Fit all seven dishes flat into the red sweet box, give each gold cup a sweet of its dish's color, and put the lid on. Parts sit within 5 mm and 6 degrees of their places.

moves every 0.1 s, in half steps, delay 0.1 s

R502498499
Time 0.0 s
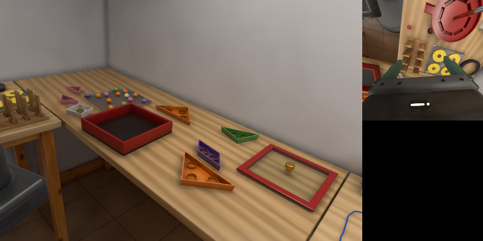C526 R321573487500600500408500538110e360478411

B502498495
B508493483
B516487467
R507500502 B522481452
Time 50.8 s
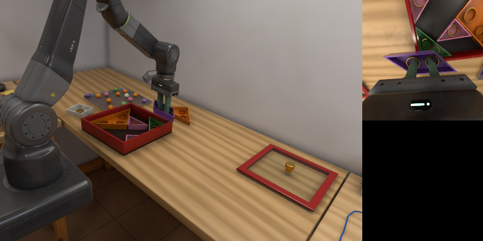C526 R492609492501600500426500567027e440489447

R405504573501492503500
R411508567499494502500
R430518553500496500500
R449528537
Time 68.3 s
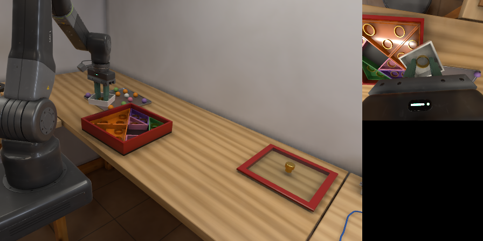C526 R433608503499600500413499549035e411482444

R614500434499476497500
R610504436499478497500
R603510439498482499500
R584520451498490499500
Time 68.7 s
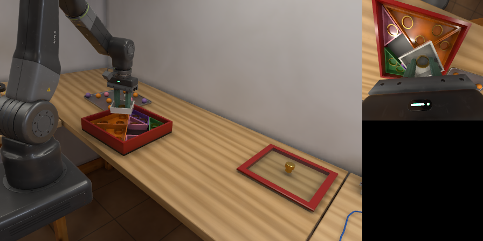C526 R457609489500600500406500533035e421481439

R560530464501496498500
R533530481
R514524492
R504512498
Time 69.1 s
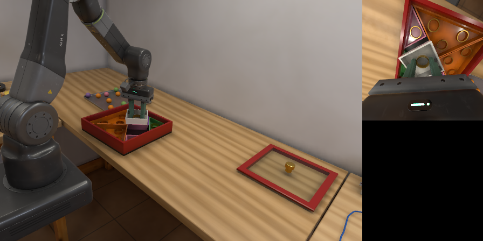C526 R470614480500600500404500529035e429483441

R499504497
hold
hold
hold
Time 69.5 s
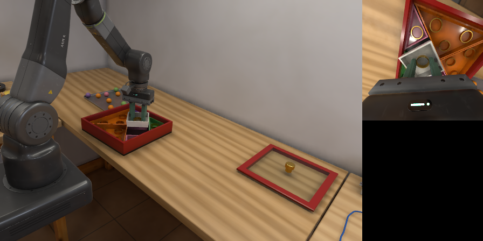C526 R471616480500600500404500529035e430484442

hold
hold
R500500500
hold
hold
R498498499
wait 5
R498508499498500499500
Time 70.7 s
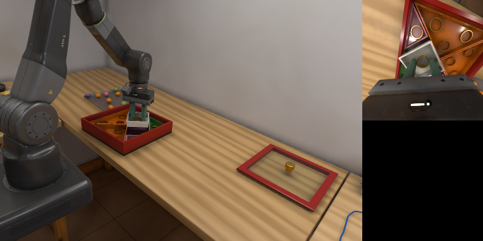C526 R471616480500600500404500529035e430484442

R499520497
R499528497
R499532497
R498530499501498498500
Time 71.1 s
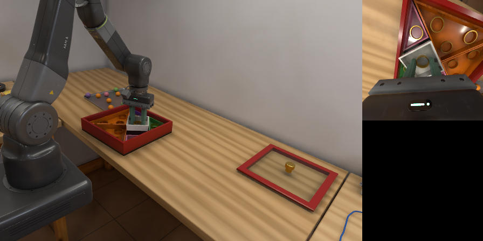C526 R471621480500600499404501529035e431485446

R498526499
R499524497
R499524497
R499520497
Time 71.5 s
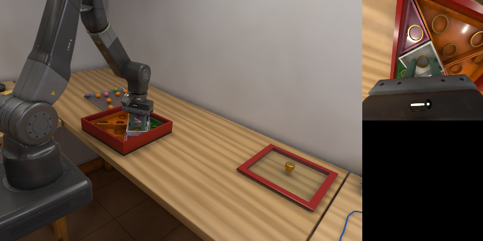C526 R471628480501600500404501528035e434488450

R499516497500500500510
R498510499500502500508
R498502499
hold
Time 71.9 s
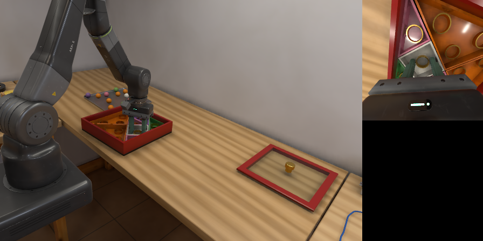C526 R471631480501600499404501529045e436490453

hold
hold
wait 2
R499486497
R499470497
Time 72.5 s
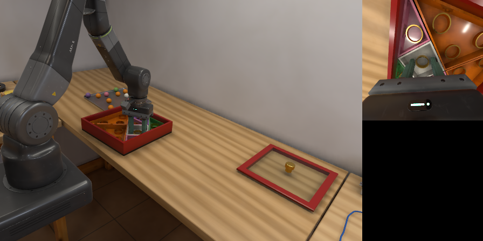C526 R471631480501600499404501529043e436490453

R500448500
R494432506500498500495
R473436533
R449452563
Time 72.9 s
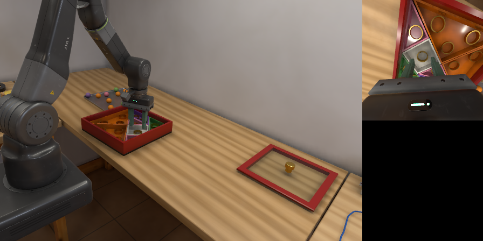C526 R470620481501600500404501528043e431485446

R433472586
R425490595
R423498598501500503500
R423500598
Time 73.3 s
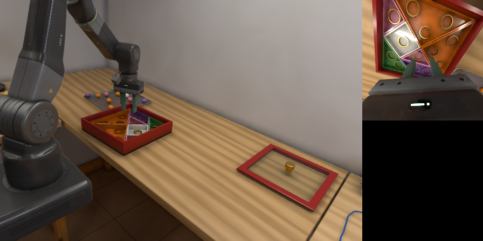C526 R457613498502600499404502528038e422485448

R426500597
R424502596
R426508593
R433518586
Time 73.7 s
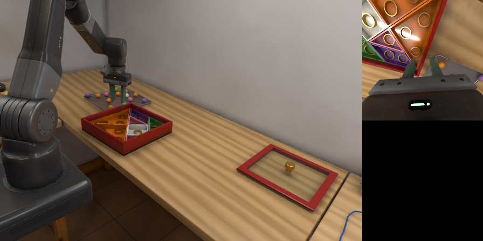C526 R441613520501600499404501528038e416490460

R451532564
R468540541
R486536519
R494526506
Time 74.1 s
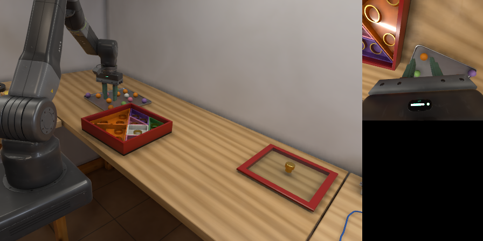C526 R430620536501600499404501528038e411498471

hold
R499502497502500501500
hold
hold
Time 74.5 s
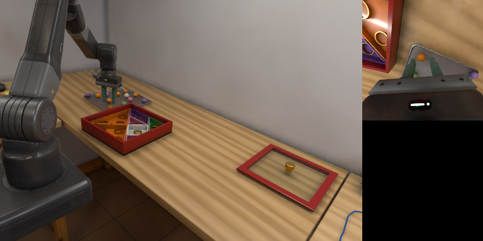C526 R429623537500600500404500528038e410499474

hold
R502498497
hold
R500498496
hold
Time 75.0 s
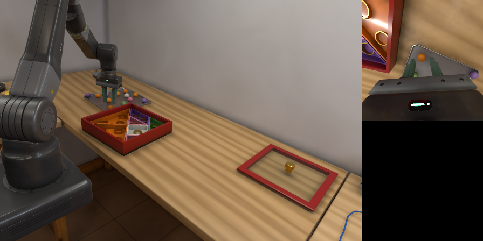C526 R429623537500600500404500528038e411499474

hold
hold
R504506498500502500500
R506514499
R504522500
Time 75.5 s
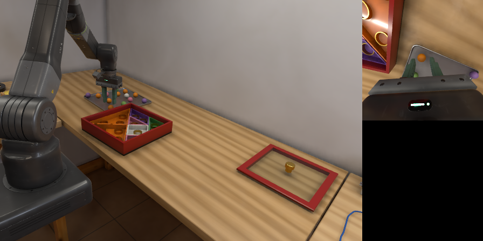C526 R429624536500600500404500529038e411500474

R503526499
R501524498
R500516496
R499506497
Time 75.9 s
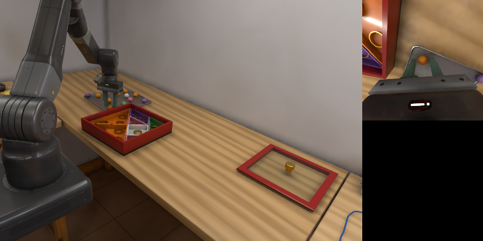C526 R430630537500600500404500529038e411503477

hold
hold
R499498497500500500486
hold
hold
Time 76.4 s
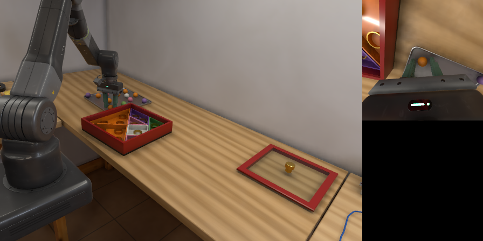C526 R430631537500600500404500529038e411503478

hold
hold
hold
R501488498
R502472497
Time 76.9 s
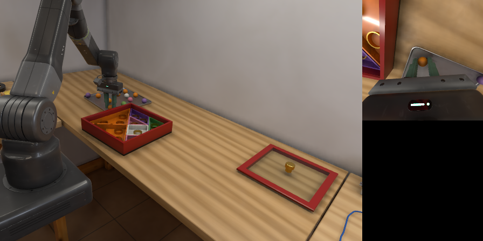C526 R430630537500600499404500529026e411503478

R500448496
R501428487
R504424455500502500500
R507434420
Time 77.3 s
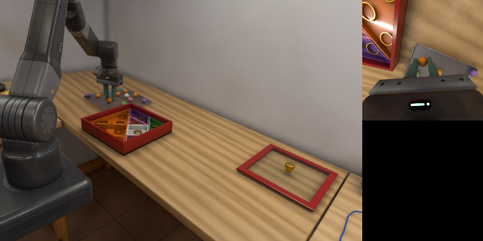C526 R430618535500600500404500529026e411498471

R510458396500502500500
R512482383500502500500
R512496378500504500500
R512500378
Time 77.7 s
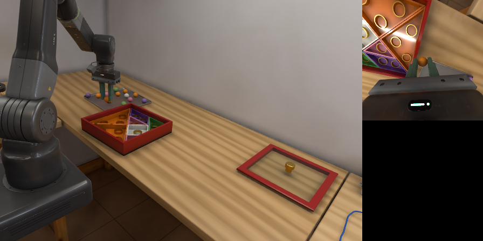C526 R432611511500600500405500531026e411486453

R512502383500502500500
R512502390500502500500
R509508409
R507516431
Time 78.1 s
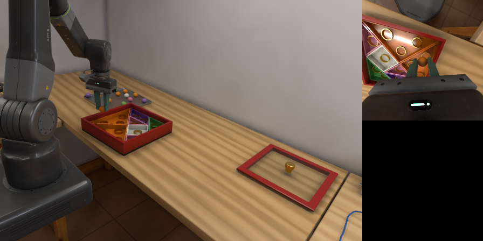C526 R434612487500600501405500532026e412480437

R505518458
R503516480
R501510494
hold
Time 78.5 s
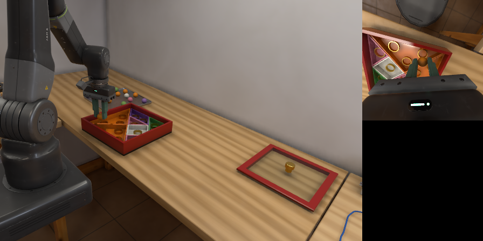C526 R435615479500600501405500532026e412479434

hold
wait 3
R499500502
hold
hold
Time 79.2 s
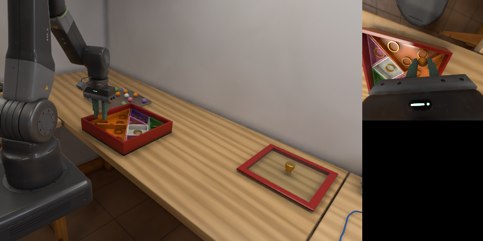C526 R435616479500600500405500532026e412479435

hold
R501508498
R501520498
R500532500498502499500
R500540500
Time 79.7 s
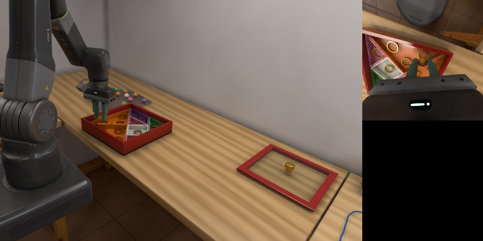C526 R435618479500600501405500532026e412480437

R500540500
R500532500
R499522497
R499516497500500500505
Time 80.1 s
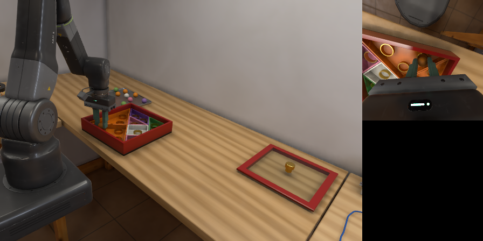C526 R435626480501600499406501533026e414483447

hold
R500502500
hold
hold
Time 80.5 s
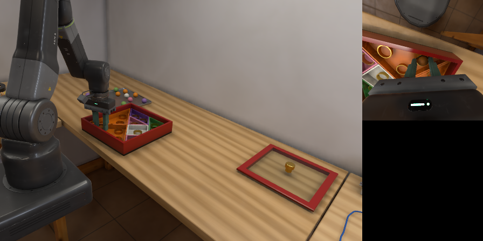C526 R435628480501600499406501533031e414485450

hold
R501488498
R500474500
R500452507
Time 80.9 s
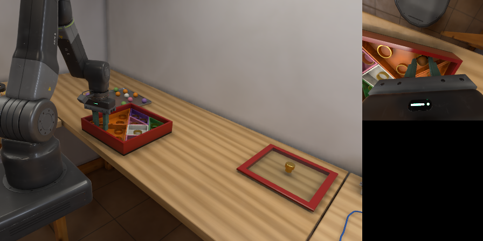C526 R435627480501600499406501533031e414484449

R502438520502500501504
R505444557
R508462594
R509482614
